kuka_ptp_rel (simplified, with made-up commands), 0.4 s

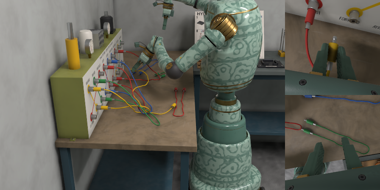R joints 98 77 -72 130 138 -122 95, 376 -329 1114, 17 1 -98, 0 -100 -1, 34. L joints 52 5 -63 95 43 -113 101, 540 -14 934, 66 0 -75, 0 -100 0, 17. Torso joints 347. Base. Camera 249 1916 1586, 12 -91 -39, -99 -11 -3

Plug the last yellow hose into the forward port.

R: PTP_REL {A1 0.11, A2 -0.17, A3 -0.04, A4 0.08, A5 0.10, A6 -0.13, A7 0.31}
L: PTP_REL {A1 3.84, A2 -7.50, A3 -3.23, A4 -16.11, A5 -4.75, A6 11.14, A7 -3.18}
L: GRIP(8.4)
